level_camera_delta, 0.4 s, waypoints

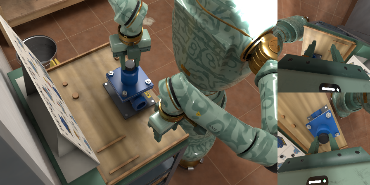R 2 702 550, 0 100 0, 96 0 27, 32. L 110 737 335, 1 100 -1, -78 0 -62, 50. Base. Camera 898, 4 84 53, 100 -4 0

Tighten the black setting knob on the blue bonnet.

R500500499501603500468 L500500499 B500500500
